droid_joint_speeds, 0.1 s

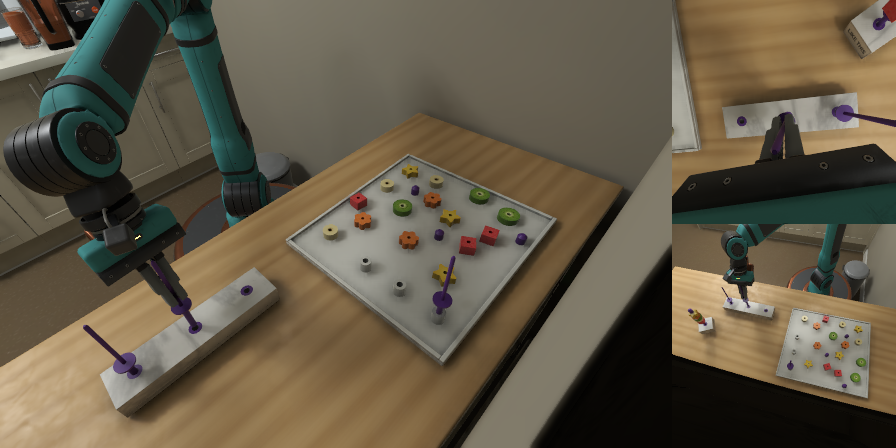R joints 37 -3 106 16 65 127, 584 -323 129, 33 6 -94, 19 -98 0, 5. Camera 974 -306 540, -58 42 -70, 63 77 -6

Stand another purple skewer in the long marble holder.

[0.00, 0.03, 0.09, 0.02, -0.11, -0.03, 1.00]
